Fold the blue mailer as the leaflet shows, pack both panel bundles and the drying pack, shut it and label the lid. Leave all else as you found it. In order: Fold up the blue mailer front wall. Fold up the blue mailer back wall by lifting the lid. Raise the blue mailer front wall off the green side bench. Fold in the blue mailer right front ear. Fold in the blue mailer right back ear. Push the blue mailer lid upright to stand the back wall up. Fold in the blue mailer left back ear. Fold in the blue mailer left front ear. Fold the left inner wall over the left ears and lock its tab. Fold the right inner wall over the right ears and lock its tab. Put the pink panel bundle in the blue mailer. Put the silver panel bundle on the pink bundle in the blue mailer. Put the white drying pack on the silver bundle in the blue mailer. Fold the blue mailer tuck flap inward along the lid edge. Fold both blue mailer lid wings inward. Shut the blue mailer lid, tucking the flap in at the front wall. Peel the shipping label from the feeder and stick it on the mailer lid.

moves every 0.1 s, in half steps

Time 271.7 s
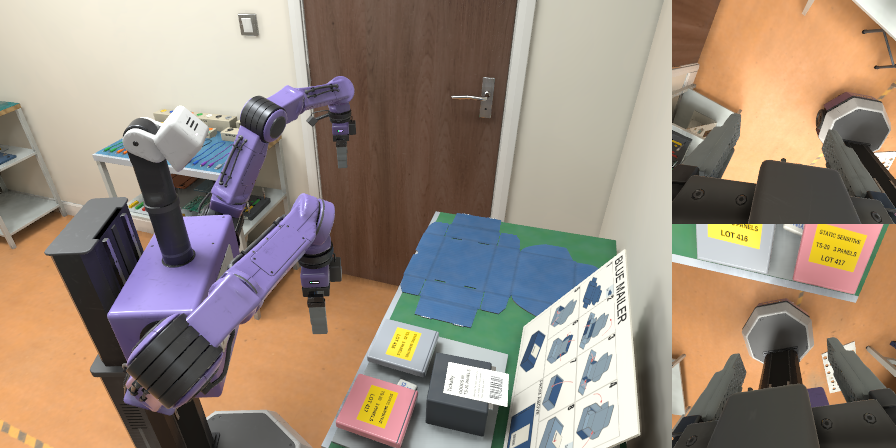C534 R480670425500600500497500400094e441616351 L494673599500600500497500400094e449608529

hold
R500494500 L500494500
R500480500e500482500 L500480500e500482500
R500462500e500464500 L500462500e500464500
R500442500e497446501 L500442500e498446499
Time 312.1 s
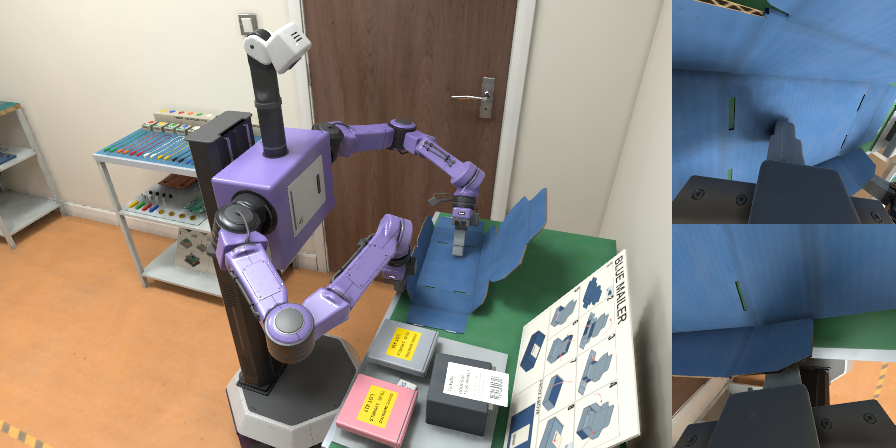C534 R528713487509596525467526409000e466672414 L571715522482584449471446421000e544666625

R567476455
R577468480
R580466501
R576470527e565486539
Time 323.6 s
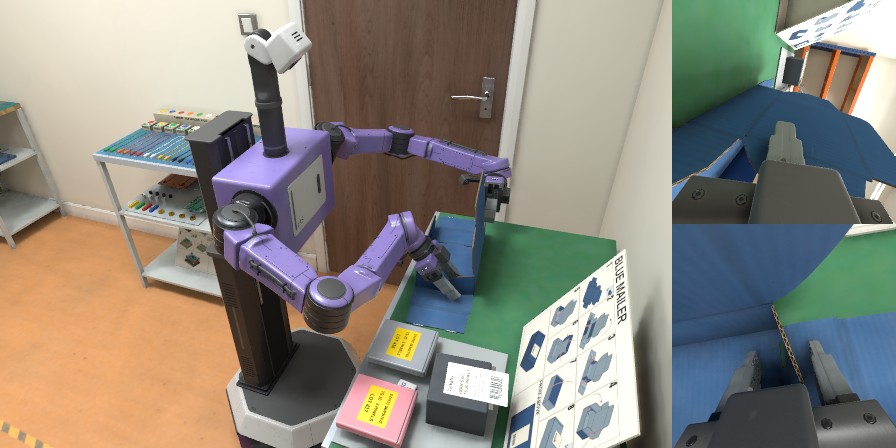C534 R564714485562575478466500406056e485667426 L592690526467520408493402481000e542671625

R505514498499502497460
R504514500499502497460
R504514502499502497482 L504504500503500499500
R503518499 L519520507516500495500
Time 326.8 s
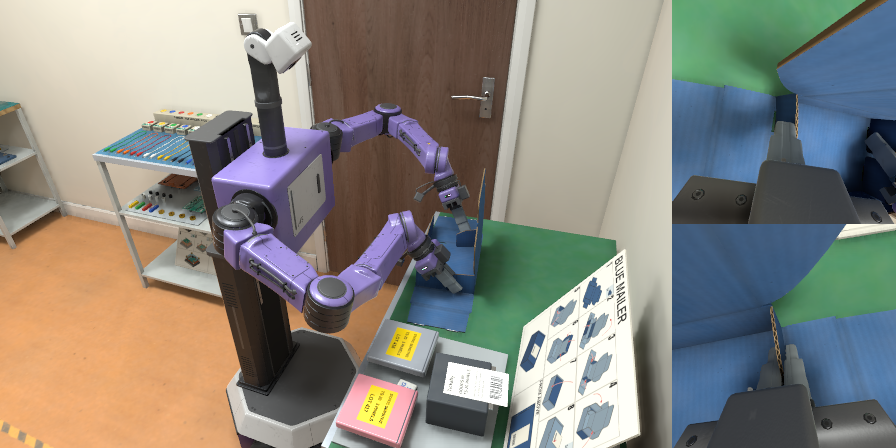C534 R564713485563574478466500406007e485667427 L580703537534583455467466412000e533656640

L474450543512510526500
L456470548518514536500
L446482551520516541500
L437484556522516542500
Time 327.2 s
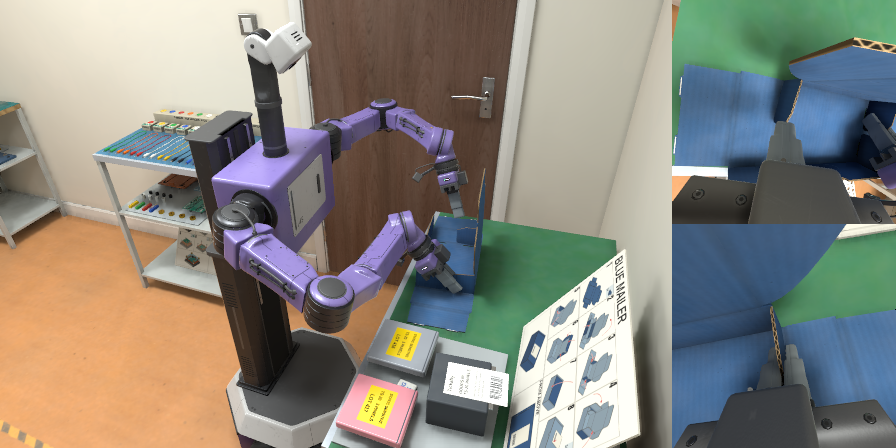C534 R564713485563574478466500406007e485667427 L575696543520589460467467411000e531653642

L427488558522516542500
L407494557522514537500
L391504553521512530500
L391530544519510525500
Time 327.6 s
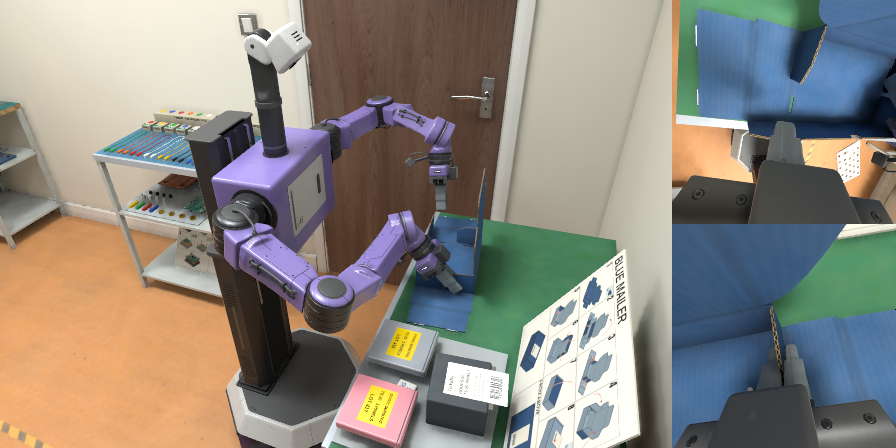C534 R564713485563574478466500406007e485667427 L562694552500595469467470410000e528651645

L406558532515506519500
L439592515512504512500
L476610499e502524496
L520592496
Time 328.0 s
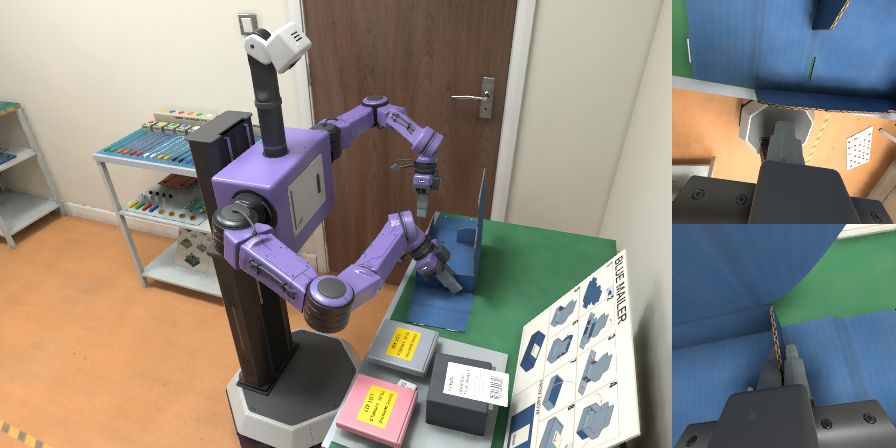C534 R564713485563574478466500406007e485667427 L551705556492597475467474409000e525653647

L552560499
L574528494
L580512482
L576506459e550514453
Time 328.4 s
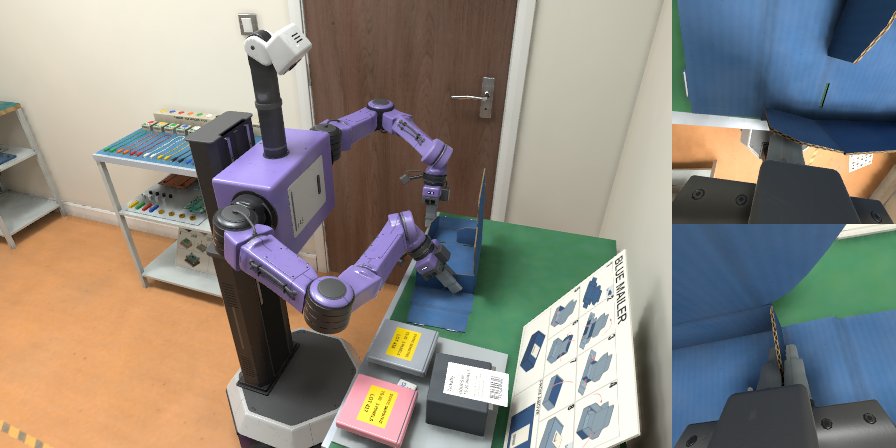C534 R564713485563574477466500406007e485667427 L559712555491597476466474409000e529655644

L567502442
L547502427
L526502417
L500502415
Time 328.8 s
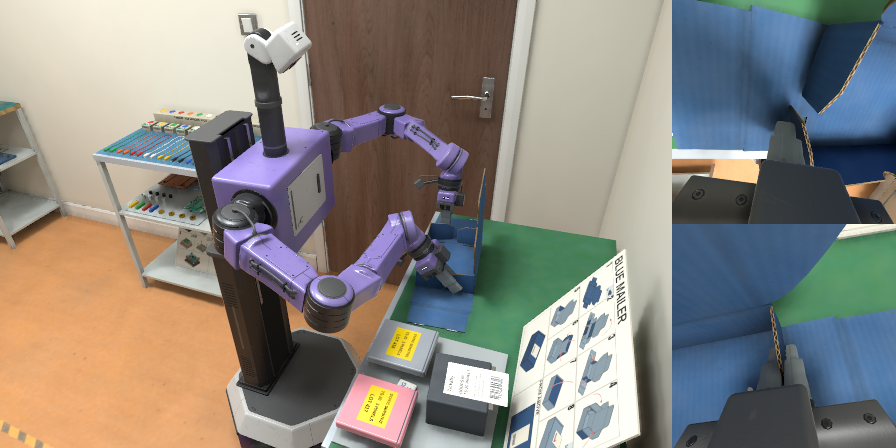C534 R564713485563574477466500406007e485667427 L567712546490597476466474409000e538657635

L478502418
L455502429
L442500442
L450500462e510508485
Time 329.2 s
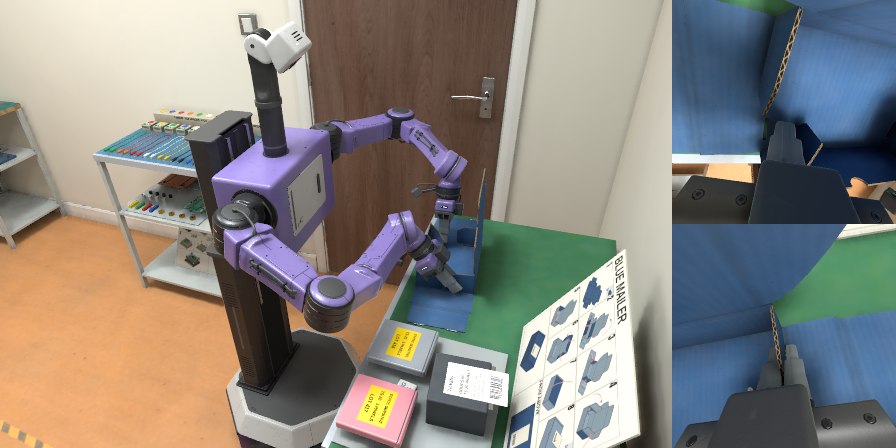C534 R564713485563574477466501406007e485667427 L562712534491597476466475409000e543657628

L473500482e504508493
L514500507
L549498531
L562480551
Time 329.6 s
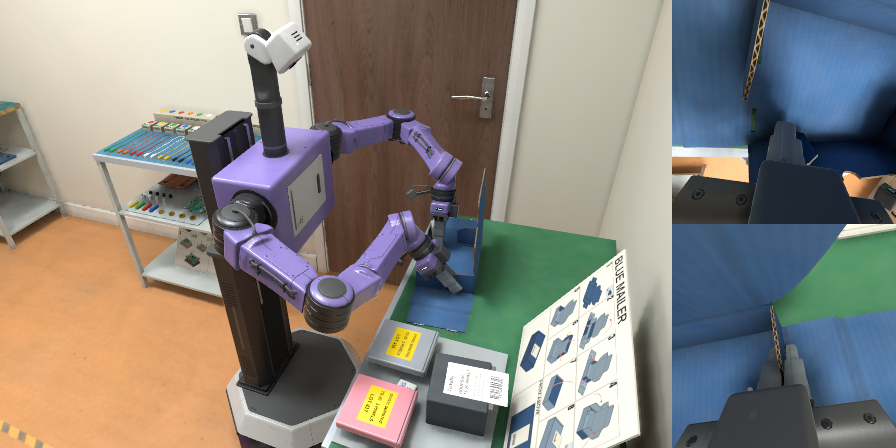C534 R564713485563574477466501406007e485667427 L560712534491597476466474409000e543658628

L557456560
L538430554
L526414546498500499500
L532416554492500498500
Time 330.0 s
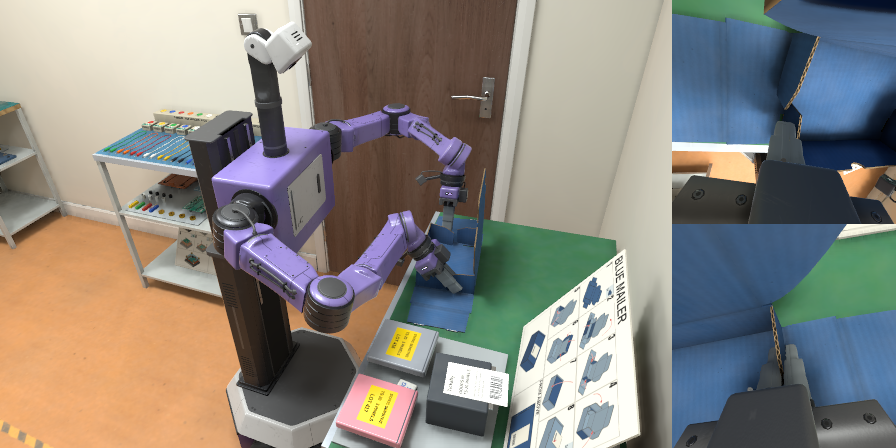C534 R564713485563574477466501406007e485667427 L567704542491597475466474409000e540654632

L546426570485498499500
L559436585479496498500e447492561
L563444589477496497500e445496557
L549460569e457500541
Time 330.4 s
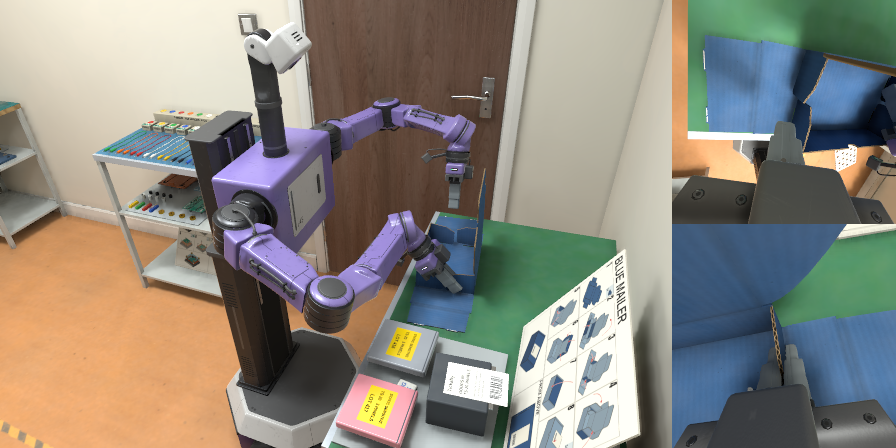C534 R564713485563574477466501406007e485667427 L574693553493594467467466412000e533652641

L531478542489498499500
hold
hold
hold
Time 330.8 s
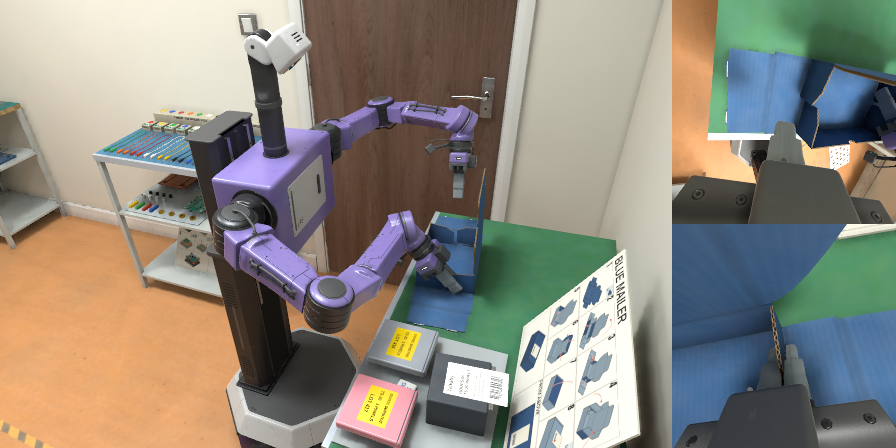C534 R564713485563574477466501406007e485667427 L578690558494592462468462413000e530652644

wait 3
L505504498
hold
L506504496
hold
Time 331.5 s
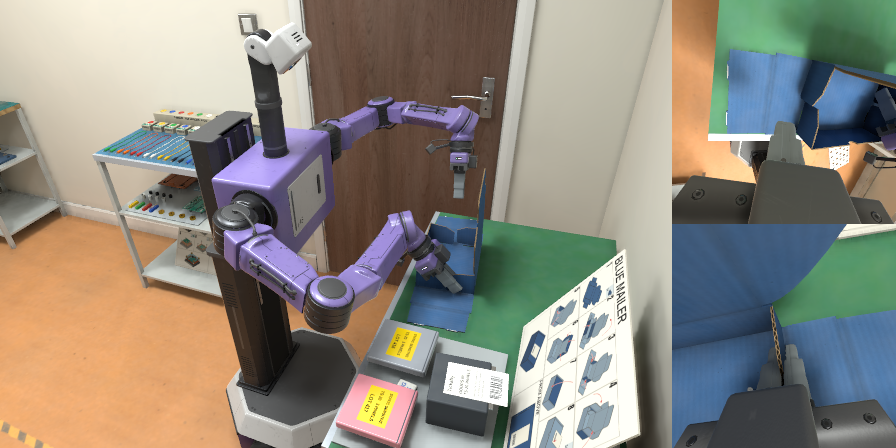C534 R564713485563574477466501406007e485667427 L578690558494592462468462413000e530652643

hold
L503502499
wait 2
R505510498498498499500 L516512535496498498500
R507504499500496500500 L531522569492496498500
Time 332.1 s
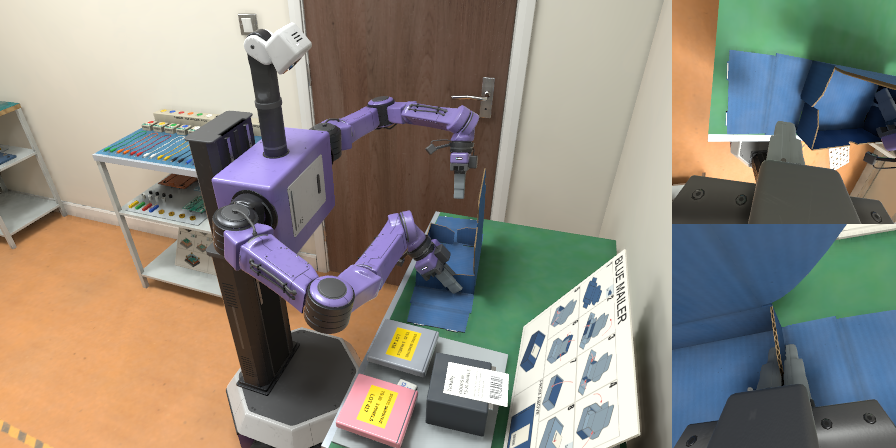C534 R564713485563574477466501406007e485667427 L578690559494592462468462413000e530652644

R507502499506496496500 L543532602487494498500
R505502498517496493500e475510479 L548536615486494497500
R504502496525498490500 L550536621486494497500
R503500495530500488500 L547534617487494496500
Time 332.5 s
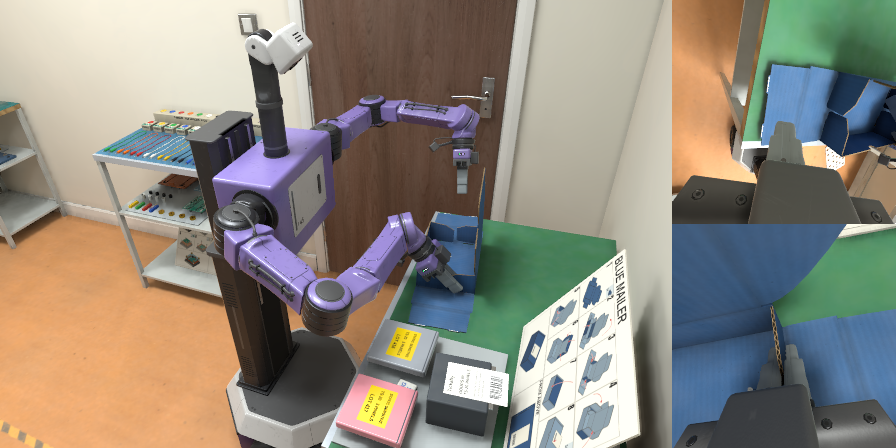C534 R564713485565574483467506406007e483667425 L585695574496590456470457415000e521652650

R501500494530500488500 L534524588490494497500
R501500494530500488500 L520516554
hold
hold
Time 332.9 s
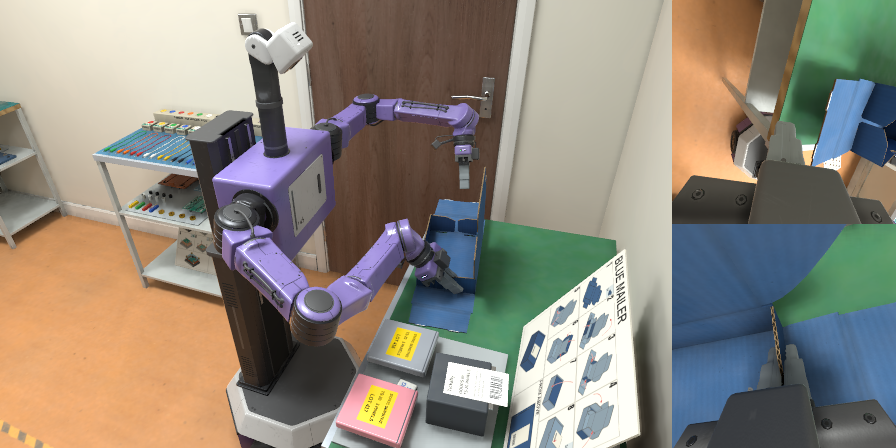C534 R564713485568573493468522408007e477669420 L589698585498587452471453416000e517652652

R501500498506500496500
hold
hold
hold
hold
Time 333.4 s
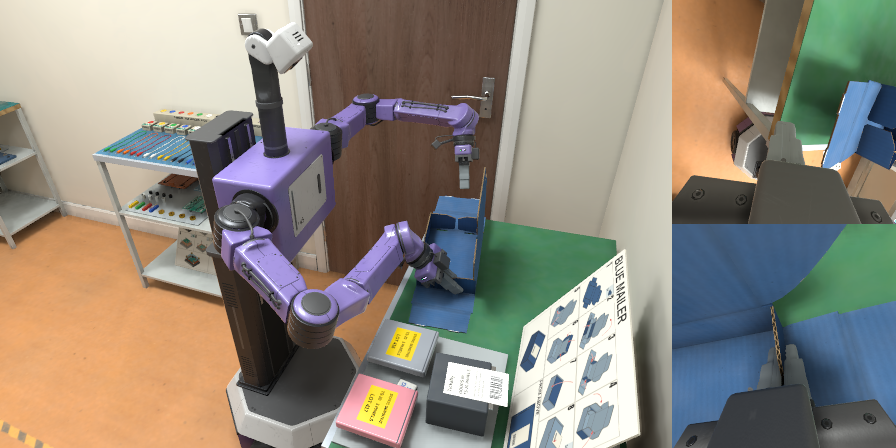C534 R564713485569572495468524408007e477669420 L589698585498588452472453416000e517652652

hold
hold
L498498499
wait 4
L494520481498500499540
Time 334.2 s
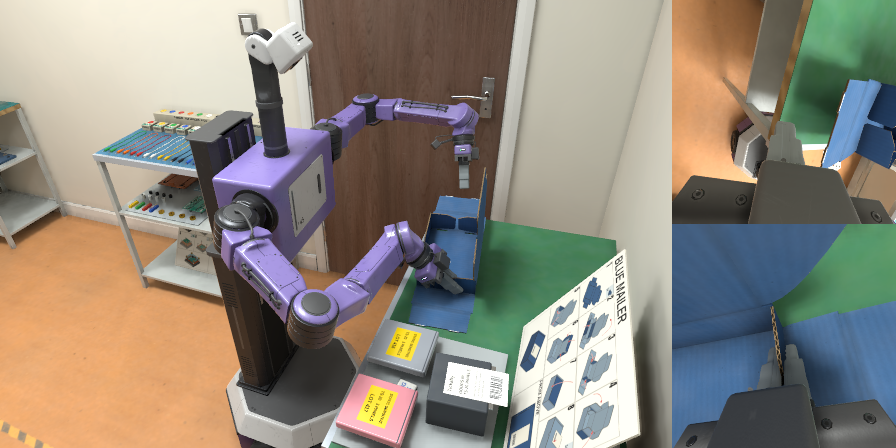C534 R564713485569572495468524409007e477669420 L589698585498588452472453416000e517652653

L488540465498500499540
L483558449500500500540
L480562441500500500520
L477552433499498497500
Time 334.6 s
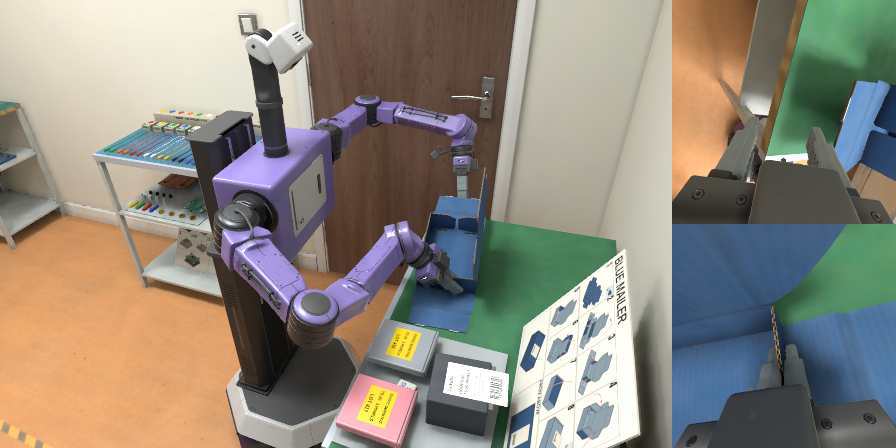C534 R564713485569572495468524408007e477669420 L587706578498587451472453416056e518652652

R500502500498500499500 L476538428496496494500
R502504501487500503500e513504511 L477508433496494489500
R503506504474500507500 L480482441496494489500
R504508504463498511500 L484460447496494489500
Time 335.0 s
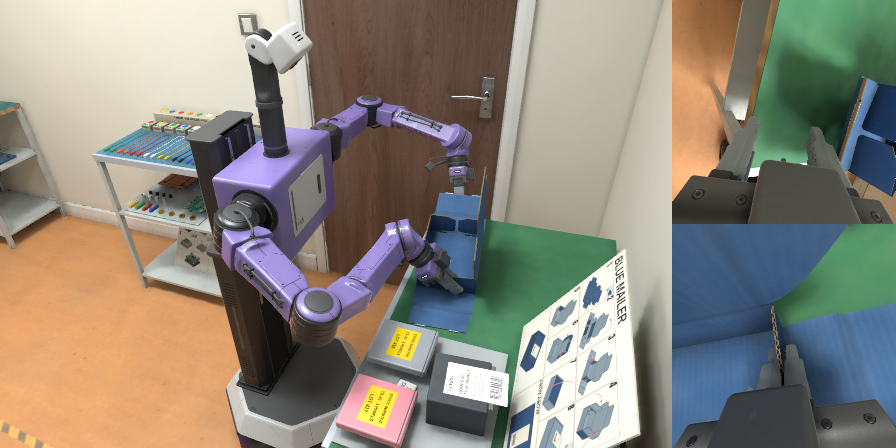C534 R564713485567573490468518407007e478669421 L583707569503587450472453416056e519653651

R504510506458500513500 L486450451496494489500
R504512504466500510500 L487450445496492485500
L488450438498492481500
L485454430501490476500
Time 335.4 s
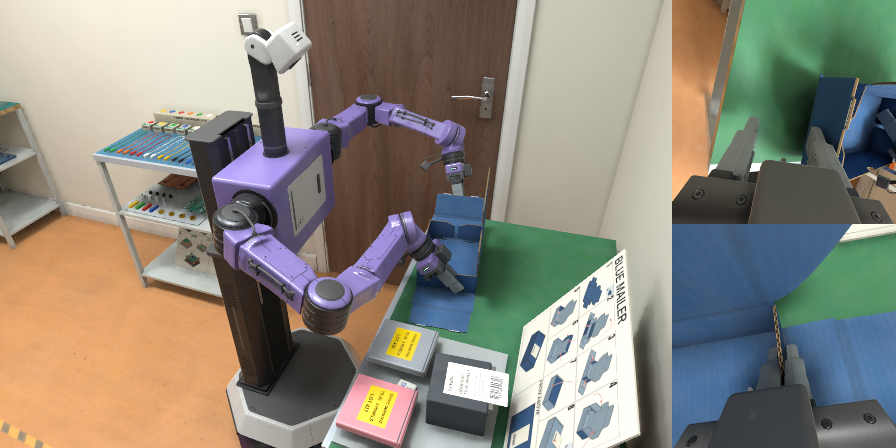C534 R565713485564574479467502406007e484667426 L581700561512585449471454416056e519652651

L484456423503490475500
L484464420509490473500
Re501506503 L484470419512490470500e546506469
L484478423516490468500
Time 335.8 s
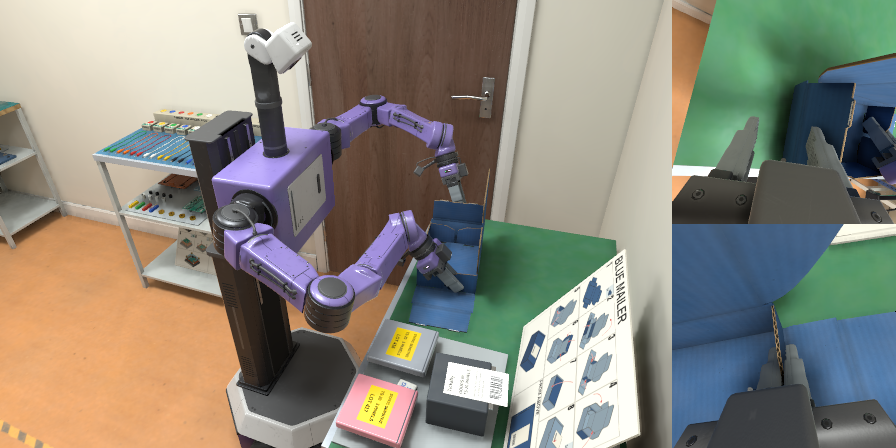C534 R565713485564574478467500406007e485667427 L579694549527585455470463412056e523652649

L487486427518490464500
L492496431517490461500
L496508436513490460500
L500520446506492465500
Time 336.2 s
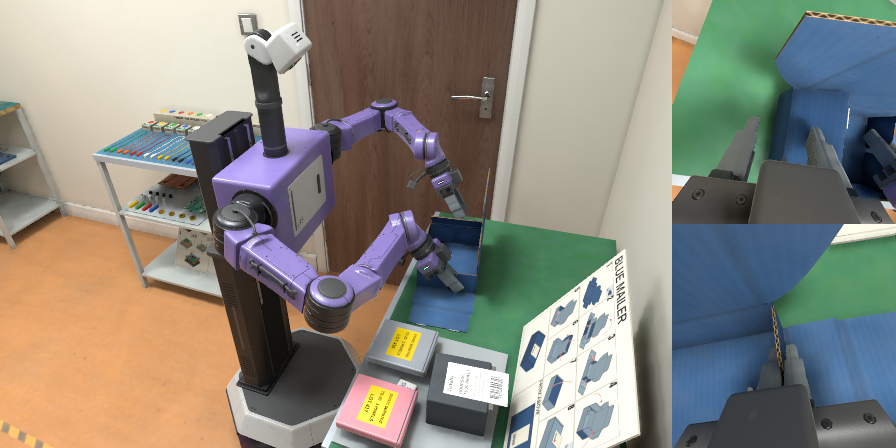C534 R565713485564574478467500406007e485667427 L577694540545581464468477408056e532653642

L502534456502494470500
L503544470504496473500
L507550481511496474500
L508550493521498475500
